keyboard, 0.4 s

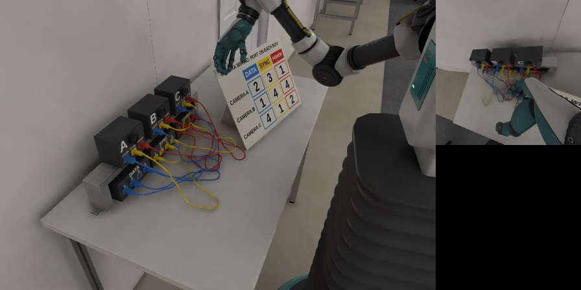R 41 398 900, 7 59 -80, -77 55 34, 68, tips 15 5 124, 21 88 125, 4 88 125, -13 88 122, -27 87 110. Base. Camera 722, 0 62 79, 100 -1 0

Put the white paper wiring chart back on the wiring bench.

> d1 w1 x1 B -8 72 0.1
